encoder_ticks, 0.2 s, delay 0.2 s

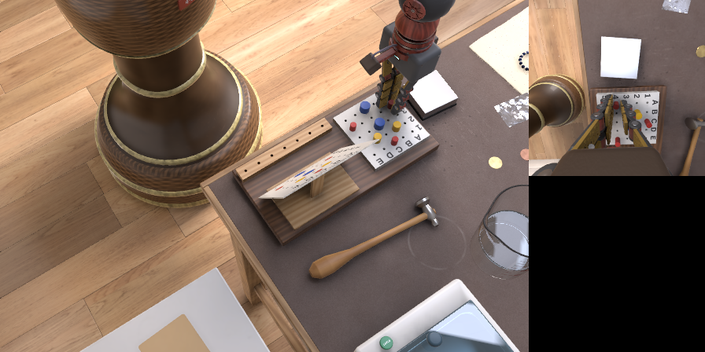R joints -8 40 29 75 -1 36 -68, 670 83 55, -1 -1 -100, 97 -24 0, 15. Torso joints 252. Camera 934 -499 970, -33 30 -90, 73 69 -3
1963,2500,2378,2907,2039,2457,1272,15,252

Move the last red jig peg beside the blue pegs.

1962,2490,2378,2914,2038,2459,1273,17,252
